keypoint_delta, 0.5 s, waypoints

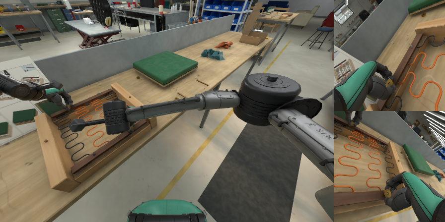R -152 384 265, -1 100 3, -22 -3 97, 15, tips 11 31 124, 24 62 125, 6 62 125, -10 43 55, -22 42 51. L -489 385 392, -2 100 2, 27 2 -96, 13, tips 18 -33 124, 23 -59 124, 5 -63 125, -10 -43 56, -22 -42 51. Base. Head 0 38. Camera 465, 0 73 68, 100 0 0

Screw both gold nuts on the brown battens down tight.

R499500501496500515505501486t513525491i498488495m500489496r500500500l501499501 L497501500498499513507500488t493474489i499509497m500515493r500500500l500500500 B500500500
